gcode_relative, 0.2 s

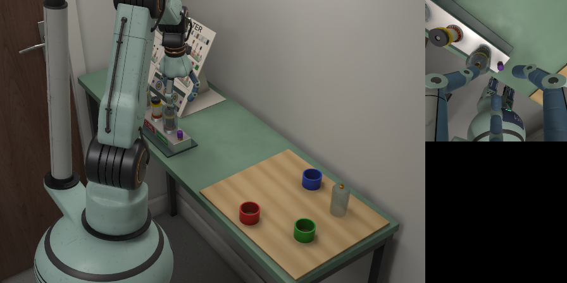R 312 297 1020, 0 -1 -100, 10 -99 1, 54, tips 0 -35 146, 31 17 146, -30 18 146. Base. Camera -465 -1045 1991, 45 67 -59, 83 -56 -1

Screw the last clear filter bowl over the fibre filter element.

G91 G1 X15.4 Y-43.5 Z8.3 A0.0 B0.1 C10.4 S54.3
